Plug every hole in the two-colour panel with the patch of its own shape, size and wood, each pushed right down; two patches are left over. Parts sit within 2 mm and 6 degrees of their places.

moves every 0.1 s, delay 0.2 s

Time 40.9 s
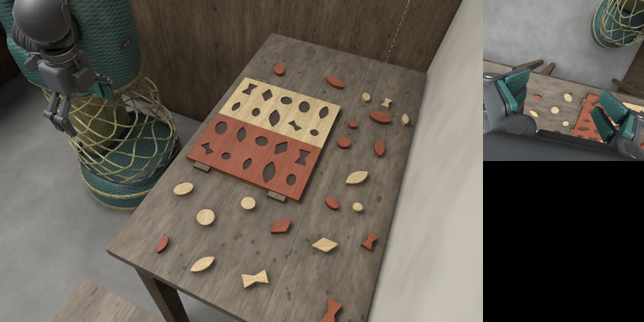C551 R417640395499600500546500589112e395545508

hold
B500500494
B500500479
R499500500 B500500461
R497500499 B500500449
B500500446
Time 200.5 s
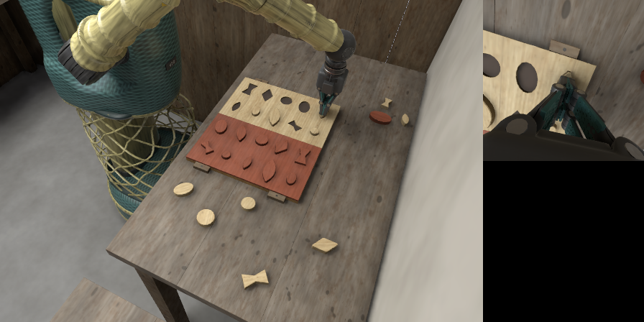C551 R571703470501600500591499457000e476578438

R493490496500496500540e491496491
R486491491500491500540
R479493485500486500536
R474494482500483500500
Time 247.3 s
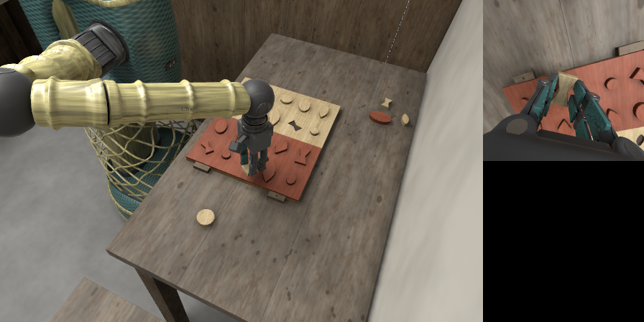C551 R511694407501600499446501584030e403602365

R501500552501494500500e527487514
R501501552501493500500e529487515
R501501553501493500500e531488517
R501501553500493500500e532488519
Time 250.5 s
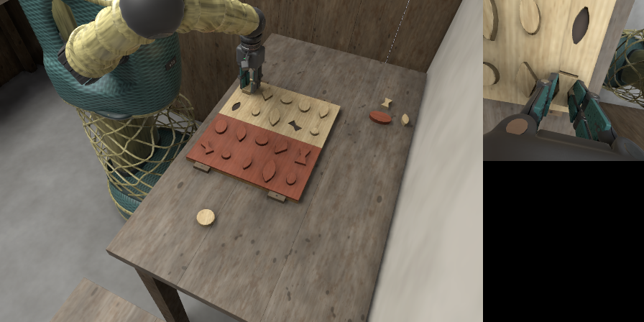C551 R510703500501600499414501552030e462584408

R500506500501499500513
hold
hold
hold
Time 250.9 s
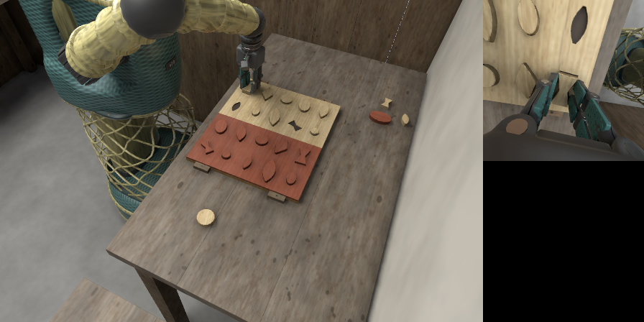C551 R510703500501600499415501553030e462584408

hold
R500505500
R500498500
R499492501
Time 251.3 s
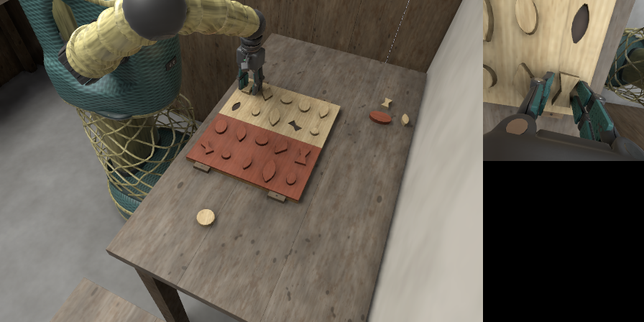C551 R510705500501600500415501553044e463585408

R500486501
R500490501500499501500
hold
R500500500
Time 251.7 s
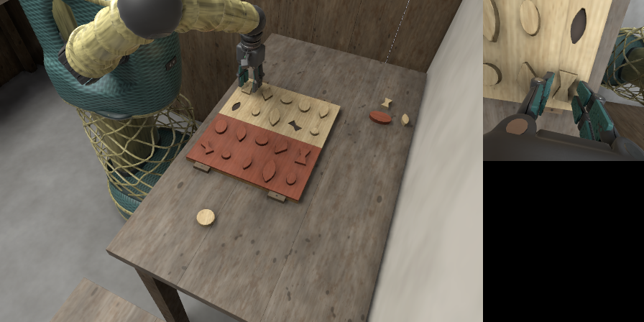C551 R510701500501600500415501553044e461583408

R500499500500500500460
R500499500500500500460
R500500500500500500461
hold
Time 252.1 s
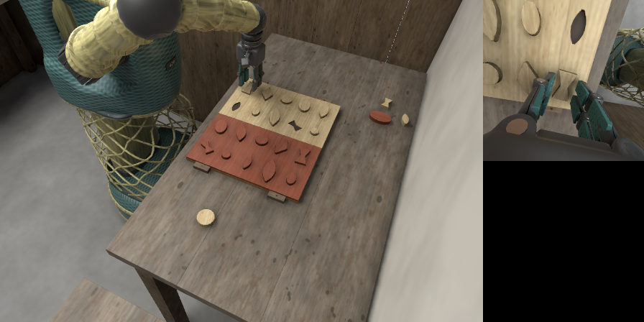C551 R510700500500600500415500552030e461583407

R500501501
R500504501
R500507500
R500508500
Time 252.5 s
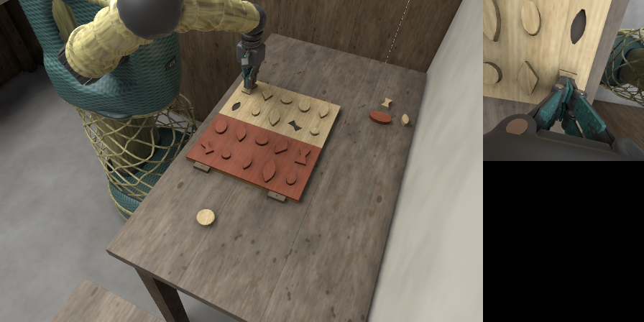C551 R510701500500600500415500552000e461583407

R500507500e504504500
Re503504499
hold
hold
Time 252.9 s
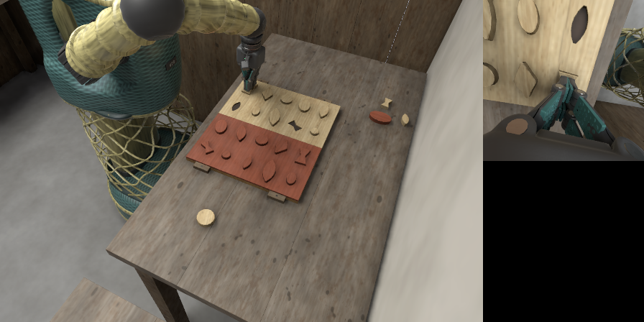C551 R510703500500600500415500552000e462584408

R500498500
R500491500
R500483501
R500478501e490493497
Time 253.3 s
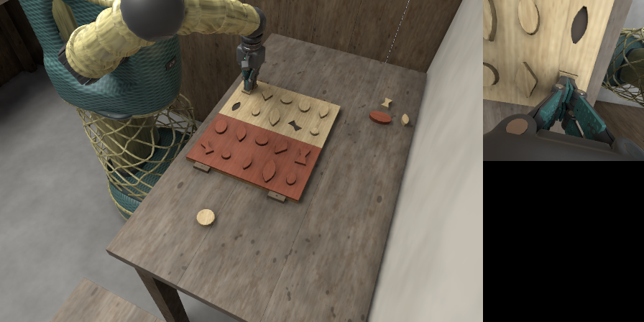C551 R510702500500600500415500552000e462585407

R500476500e489494496
R500478500e489494497
R500484500e492495499
R500490501e496497500
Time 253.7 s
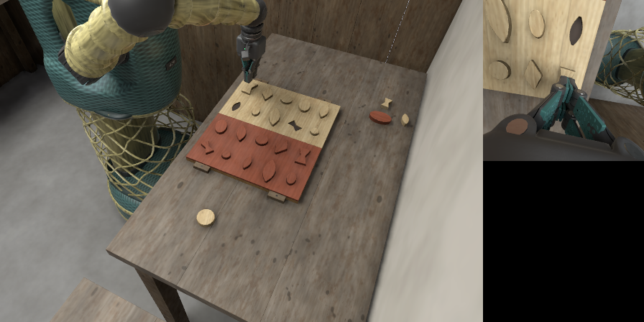C551 R510693500500600500415500552000e458581406

Re499499500
hold
hold
R500500500
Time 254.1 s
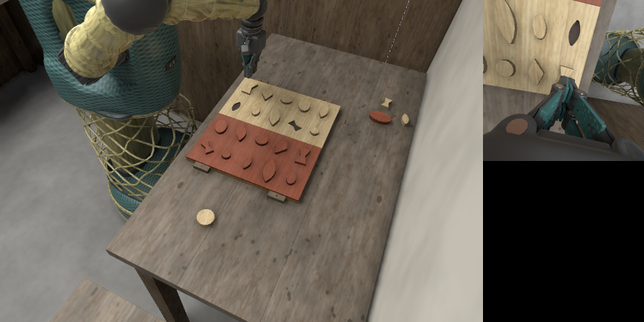C551 R510689500500600500415500552000e455580406

B501500501
B501500511
B500500529
B500500544
R501500502 B500500550
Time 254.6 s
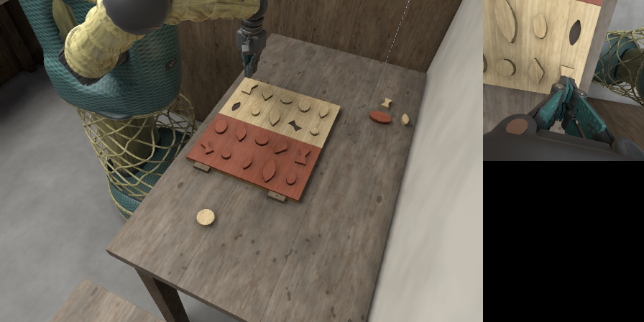C551 R510689501500600500414500551000e457580406

B500500545
B500500530
hold
R499500499
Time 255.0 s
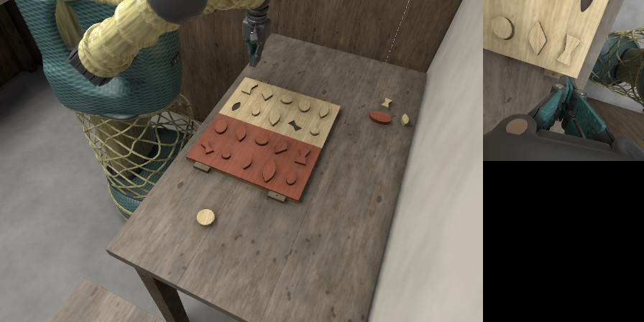C551 R514689518500600500408500539000e474580416

hold
hold
hold
R506498498500501500540
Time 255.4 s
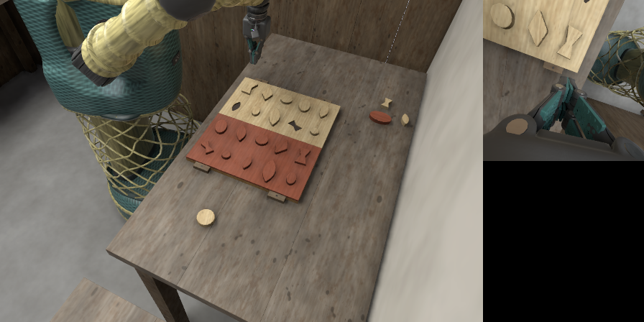C551 R514689520500600500407500537000e477580418

R514495495
R524495492500501500500
R533496490500502500500e505509495
R541497487500502500500e509512495
